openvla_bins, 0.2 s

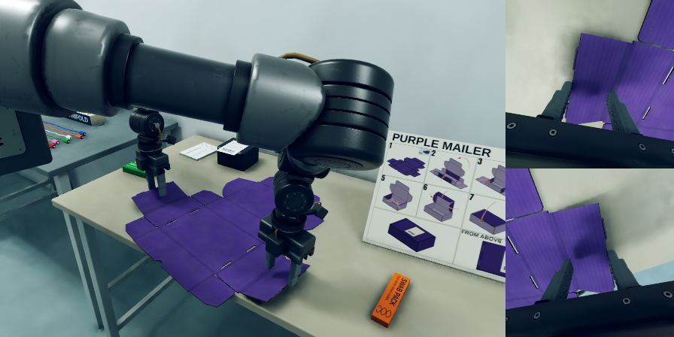R 62 222 727, -6 87 49, 71 38 -59, 52. L -293 61 1032, 2 91 41, 71 27 -65, 52. Base. Camera 567, 2 -89 -45

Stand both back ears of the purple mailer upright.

124 118 128 128 128 128 115 132 122 120 128 128 128 116 128 128 128
